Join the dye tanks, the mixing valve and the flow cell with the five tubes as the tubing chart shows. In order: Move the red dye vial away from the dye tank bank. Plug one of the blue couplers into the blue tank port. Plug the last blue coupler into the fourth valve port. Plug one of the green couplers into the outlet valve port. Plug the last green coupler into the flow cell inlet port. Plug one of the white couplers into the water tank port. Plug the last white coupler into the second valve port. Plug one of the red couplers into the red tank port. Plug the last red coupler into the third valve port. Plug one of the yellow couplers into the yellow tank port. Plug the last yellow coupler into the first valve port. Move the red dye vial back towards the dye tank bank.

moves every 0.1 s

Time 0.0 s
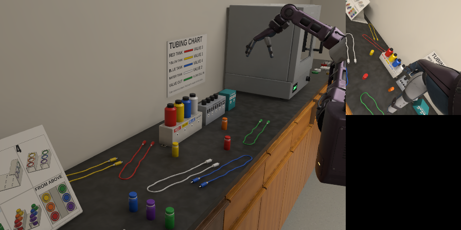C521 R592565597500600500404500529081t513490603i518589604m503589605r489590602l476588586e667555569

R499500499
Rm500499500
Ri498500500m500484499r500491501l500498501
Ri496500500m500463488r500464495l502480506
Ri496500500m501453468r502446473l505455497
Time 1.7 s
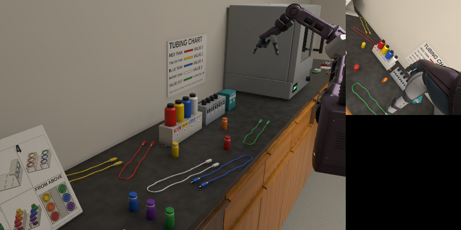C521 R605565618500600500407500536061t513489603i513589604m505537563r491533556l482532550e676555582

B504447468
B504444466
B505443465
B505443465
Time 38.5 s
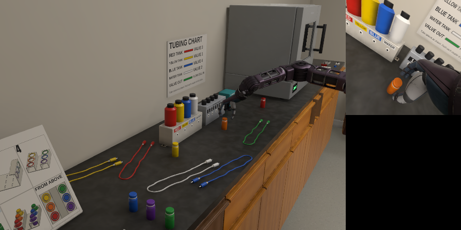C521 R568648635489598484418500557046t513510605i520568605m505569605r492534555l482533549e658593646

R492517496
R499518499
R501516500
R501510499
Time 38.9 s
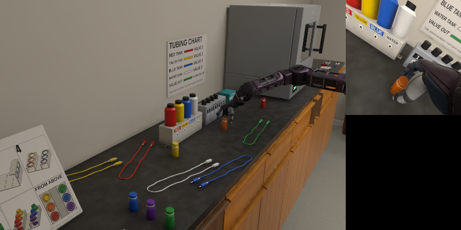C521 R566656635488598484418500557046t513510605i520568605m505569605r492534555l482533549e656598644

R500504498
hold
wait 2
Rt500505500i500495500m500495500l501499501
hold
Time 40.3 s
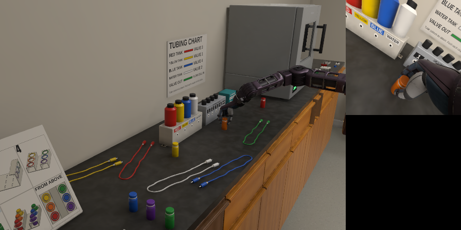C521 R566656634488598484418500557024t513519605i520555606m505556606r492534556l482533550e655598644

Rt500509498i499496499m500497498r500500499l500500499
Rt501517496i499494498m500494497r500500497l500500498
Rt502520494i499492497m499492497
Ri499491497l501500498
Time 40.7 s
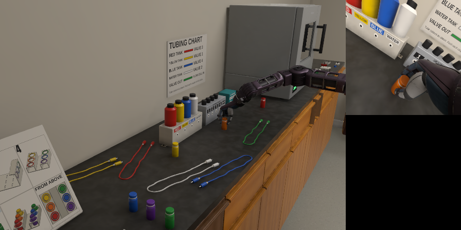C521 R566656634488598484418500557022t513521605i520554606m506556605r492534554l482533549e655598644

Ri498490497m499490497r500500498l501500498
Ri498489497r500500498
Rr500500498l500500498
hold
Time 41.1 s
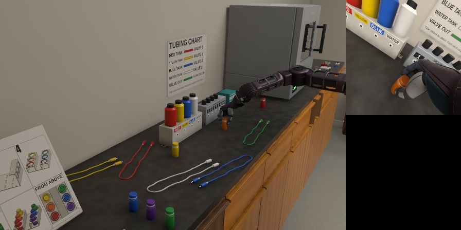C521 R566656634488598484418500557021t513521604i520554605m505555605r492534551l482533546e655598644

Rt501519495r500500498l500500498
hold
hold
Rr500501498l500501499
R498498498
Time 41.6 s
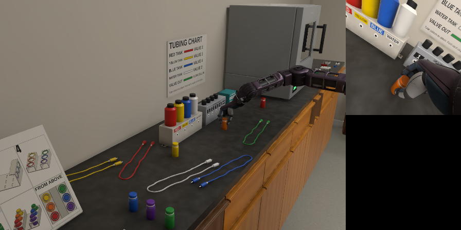C521 R566656634488598484418500557021t513521605i520554605m505555605r492534549l482533545e655598644

R493494496
R485493494
R477495492
R477500491r499501499l500501499
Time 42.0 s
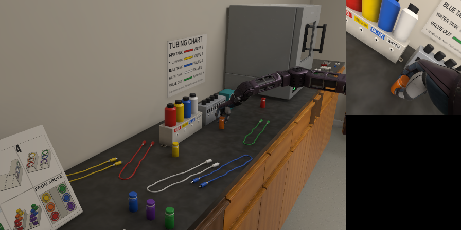C521 R561654633488598484418500557021t513521605i520554605m505555605r492534548l482534544e652600639

R483504493
R492506496
hold
hold
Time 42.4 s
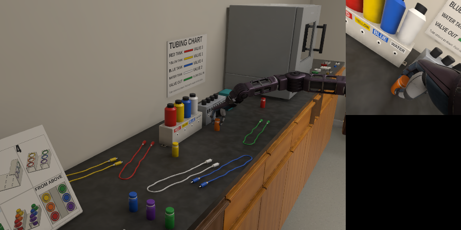C521 R556656631488598484418500557021t513521605i520554605m505555605r491535547l482535543e648603633

hold
hold
Rt501515496i499493498m500493497r500501500
Rt500505499i500498499m500498499
Rt500499500i500501500m500501500r500499500
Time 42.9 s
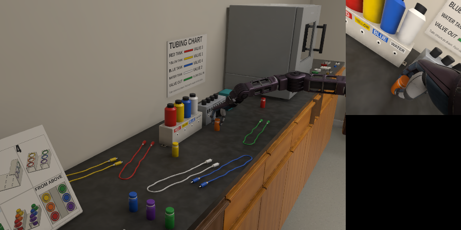C521 R556656631488598484418500557022t513520605i520554605m505555605r491536547l482535543e648603633

Rt500497500i500503500m500503500r500499500
Rt500495500i500505500m500505500
Rt500487500i500515500m500514500r500500503l500500502
Rt500491500i500512500m500511500r500499503l500499503
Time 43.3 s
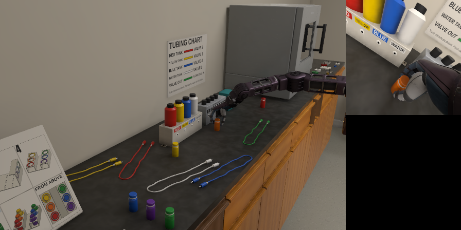C521 R556656631488598484418500557034t513515605i520561606m505562606r491535548l482535543e648603633

Rt500495500r500499506l500500504
Rl500499503
Rm501500500l500500502
Rr500500502
Rr500500502l500500501
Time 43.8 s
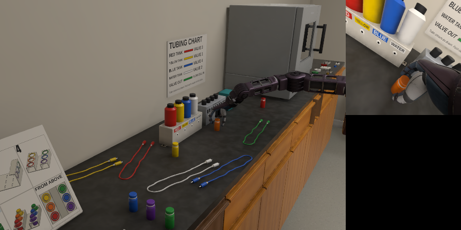C521 R556656631488598484418500557047t513510605i520569605m506569605r491534555l481534548e648603633

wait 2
R500498499l501500501
R500490499
R500481499e500487499
R501472499l500499501e500481501
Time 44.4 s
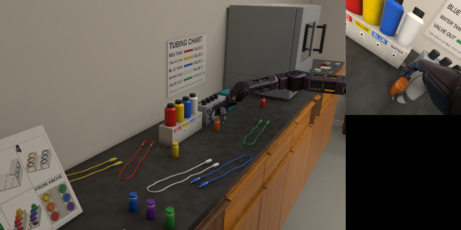C521 R556653632488598484418500557047t513510605i520569605m506569605r491534555l482534549e648601633

R501468498
R501470499
R501478499
R500488499
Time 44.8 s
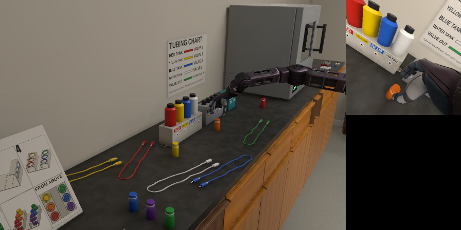C521 R556642631488598484418499557047t513510605i520569605m506569605r491534556l482533550e649594633

hold
hold
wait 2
Rt500498500i499503500m499496498
Rt500492501i497510501m499484490
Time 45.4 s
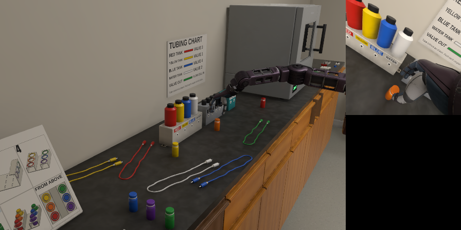C521 R556641632488598484418500557047t513509605i520569605m505568605r491534556l482533550e648594633

Rt500485500i495516500m499473476
Rt500483498i495516498m500473465
Rt500488497i495510497m501486470
Rt500493498m501495481
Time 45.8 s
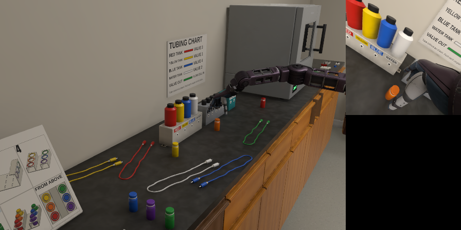C521 R556641632488598484418500557057t513493604i514586605m505538571r491534556l482533550e648594633

hold
Rm500499496
hold
R501499497t500508501i500496500
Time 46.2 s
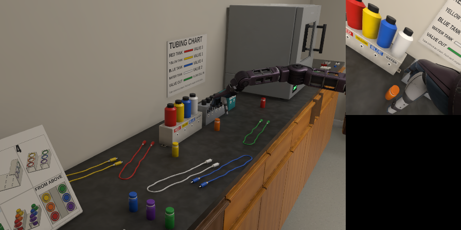C521 R556641632488598484418500557059t512489603i513586605m505537562r491534556l482533550e648594633

R500499489499501501500t500517501i500488500
R500499478497502502500t500516501i500489500
R504499465494503504500t500513500
R511498456492505505500t500513500i500492499
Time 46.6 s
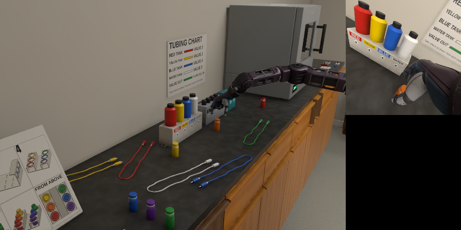C521 R556641624485597480419500559037t513506604i513573605m505537562r491534556l482533550e649593633

R523498455492505506500t500513500i500489500e510484513
R533497458492505506500t500512500i500488500e515482518
R541496463491505506500t500499500i500499500e517484521
R545496467491505506500t500505499i500493499m500500499r500500499l501500499e517487520
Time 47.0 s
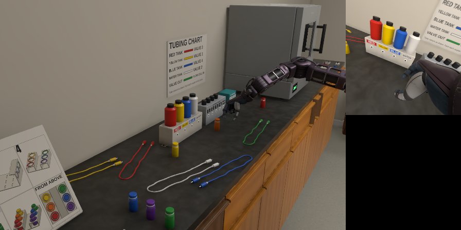C521 R569640606474592470424499565021t512517604i513564605m505537562r491534555l482533550e653587639

R545496470492505506500t500502500i500495500m500500501r500501500l501500500e515493518
R543496472493505505500i500495500m500500501r500501500e512496514
R534496477495504504500t500501500i500498500m500500501r500500501e508498509
R525498483496502503500t501509498i501491498m500500498r500500499l500500499
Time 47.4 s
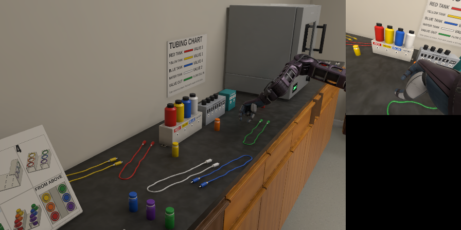C521 R584638596465587465428499570014t513521604i513558605m505536562r492534556l482533550e658585645

R514499490498501501500t500502500i500497500m500500499r500499500l499500500
Rt501508498i501492498m500500498r500500498l500500499
Rt499496501i499504501m500500501r500500501l500500501
hold
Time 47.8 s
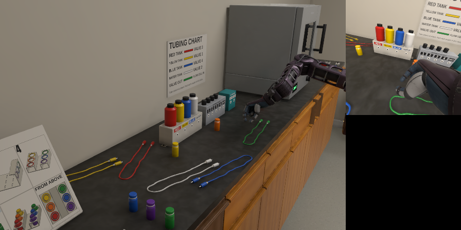C521 R586638595465586464429500570008t513525604i513554605m505536561r492534555l482533550e659585645

Rr500500501
B500502500
Rt500499500 B500509500
B500519500
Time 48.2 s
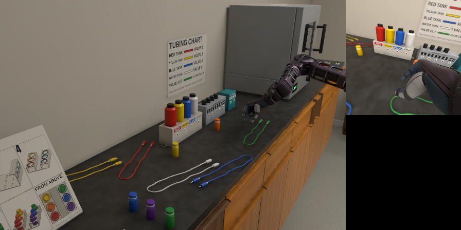C521 R585638594464586464429500570013t512521604i513557605m505536562r492534556l482533550e658585644

B500530500
B500540501
B500549501
B499557501
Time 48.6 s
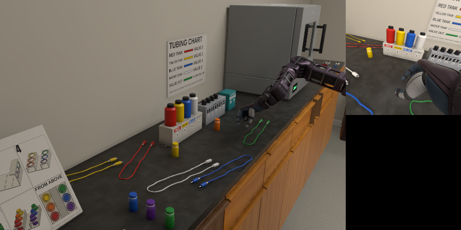C521 R574638578465586464428500570013t512521604i513557605m505536562r492534556l482533550e649585631

B499562501
B500566501
B500569501
B500570501
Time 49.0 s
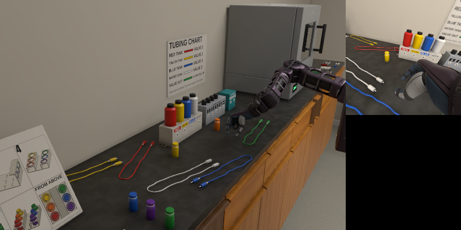C521 R561638557465586464428500570013t512521604i513557605m505536562r492534556l482533550e634585609

B499569501
B499566501
B499563501
B500555501
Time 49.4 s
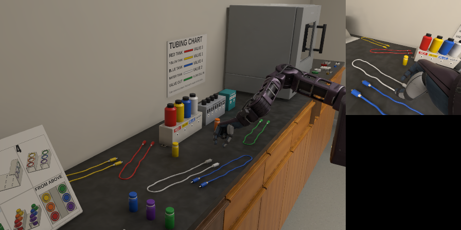C521 R543638531465586464428500569013t512521604i513557605m505536562r492534556l482533550e618585585

B500549501
B500540501
B500530501
B500519500
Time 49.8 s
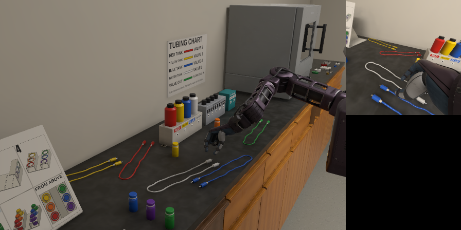C521 R534638518465587464428500569013t512521604i513557605m505536562r492534556l482533550e608585571

B500509500
hold
hold
hold
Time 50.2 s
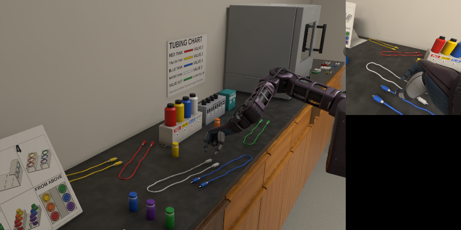C521 R534638517465586464428500569013t512521604i513557605m505536562r492534556l482533550e606585569

hold
hold
R500509495499501501500
R499520492497502503500
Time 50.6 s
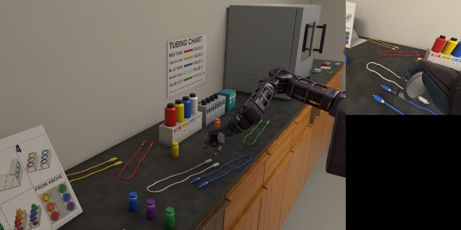C521 R533640516464586463428500570013t512521604i513557605m505536562r492534556l482533550e606585569

R498531487496504505500
R497536485495504505500e490532494
R498532486496504505500e491530493
R499524490497503504500e494521494
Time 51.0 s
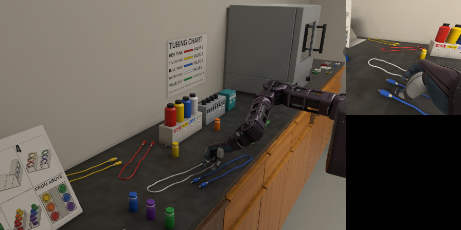C521 R532652512457581460432500573013t512521604i513557605m505536562r492534556l482533550e602597566

R500513494e497513497
hold
hold
R501500499500500500500
hold
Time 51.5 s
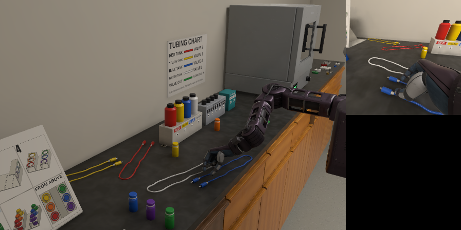C521 R532655511456580460433500574013t512521604i513557605m505536562r492534556l482533550e601600566

R495501499
R485505499
R477510499500501500500
R475515499
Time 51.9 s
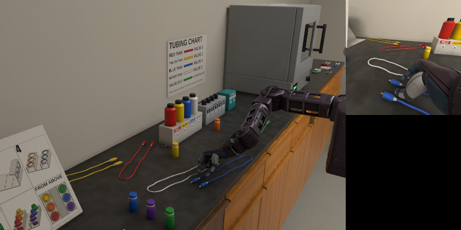C521 R526657511455580460433500574013t512521604i513557605m505536562r492534556l482533550e600602563

R480517500e496521492
R490517499e500523497
R498513500e501516499
R501506499
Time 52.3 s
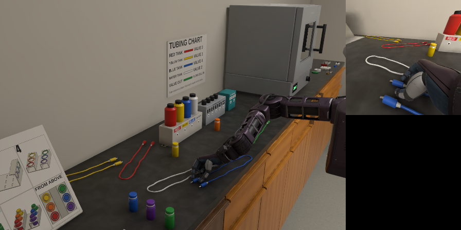C521 R522663511455580460433500574013t513521604i513557605m505536562r492534556l482533550e599610561

hold
hold
hold
Rt499504500i500495500
hold
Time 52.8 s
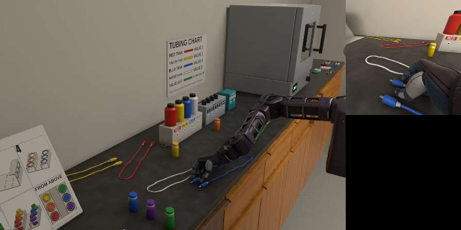C521 R522663511455580460433500575011t513522604i513556606m505536562r492534556l482533550e599610561

Ri500495500
R500501499t500504500i501494500
Ri501495500
Rt500504500i501494500
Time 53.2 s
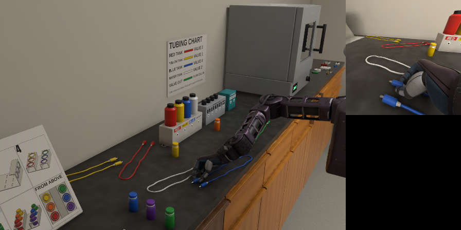C521 R522663511455580460433500575005t514526605i514550606m505536562r492534556l482533550e599610561

R500497499t499504500i500495500
R500491499t499505499i500494498r500500499
R499478501t500510497i501489496m500500498r500500498l501500498
R499464506500498501500t501508497i502492496m500500497r500500497e504476509
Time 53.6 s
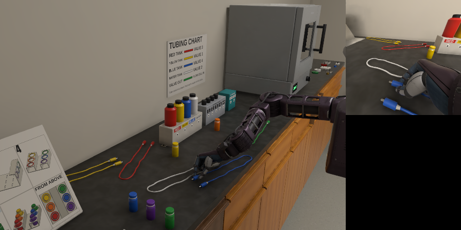C521 R522658512455580460433500574003t513527605i513548606m505537561r492534554l482533549e599608562

R499454514t501507498i501494498
R500450524m500500497r500500498l500500498e514465519
R503455533499503499500t501506498r500500498l500500498e517467520
R506465539497509496500m500500497r500500498
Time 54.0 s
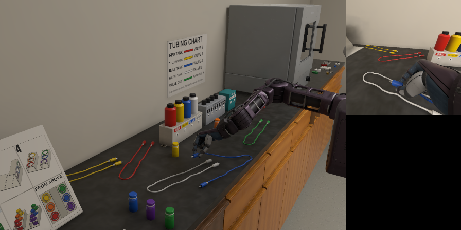C521 R522640522455580460434501575003t513527604i513548606m505537558r492534552l482533547e604595568

R508479541495515494500r500500498l500500498
R509490537494518493500
R509499533493519493500m500501498r500501498l500501499
R509501531493519493500l500501499e508498508
